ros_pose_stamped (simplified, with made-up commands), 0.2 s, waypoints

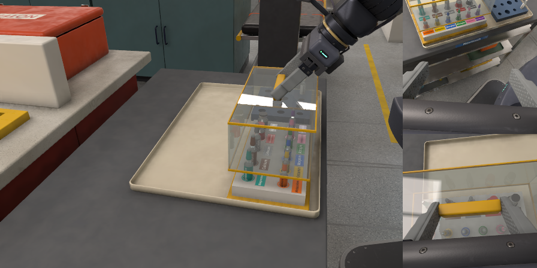R 531 3 1002, 61 -25 -76, -38 -93 0, 80. L 273 218 1081, 43 -61 -66, -77 -63 8, 110. Camera 745 650 1287, -7 -86 -51, -99 11 -4
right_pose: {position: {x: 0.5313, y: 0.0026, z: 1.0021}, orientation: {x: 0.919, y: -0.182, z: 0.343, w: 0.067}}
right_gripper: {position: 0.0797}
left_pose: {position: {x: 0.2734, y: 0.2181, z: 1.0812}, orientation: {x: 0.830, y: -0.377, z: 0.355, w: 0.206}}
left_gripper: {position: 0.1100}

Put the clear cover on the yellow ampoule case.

right_pose: {position: {x: 0.5303, y: 0.0030, z: 0.9797}, orientation: {x: 0.919, y: -0.181, z: 0.343, w: 0.067}}
right_gripper: {position: 0.0706}
left_pose: {position: {x: 0.2734, y: 0.2181, z: 1.0812}, orientation: {x: 0.830, y: -0.377, z: 0.356, w: 0.206}}
